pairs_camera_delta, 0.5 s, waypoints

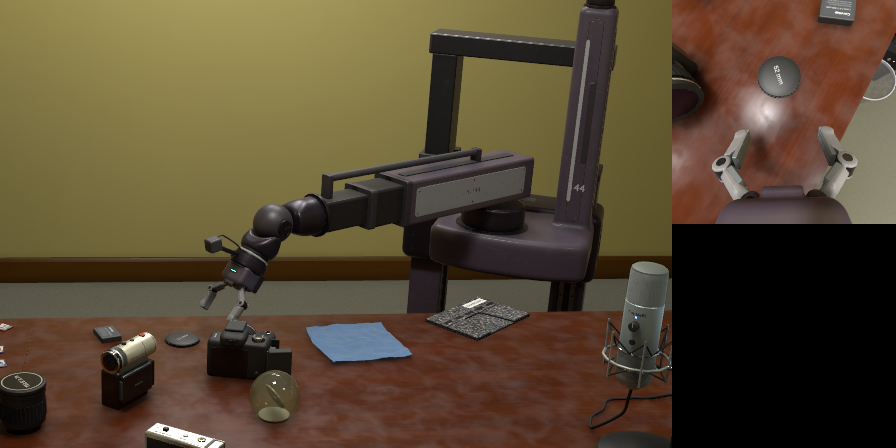R -215 164 1900, -51 84 -18, -67 -26 69, 70. Camera 767, 6 -95 -30

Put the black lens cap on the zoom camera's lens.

position x=-56 y=+35 z=-49 rotation rx=+7.6 ry=+3.0 rz=-8.2
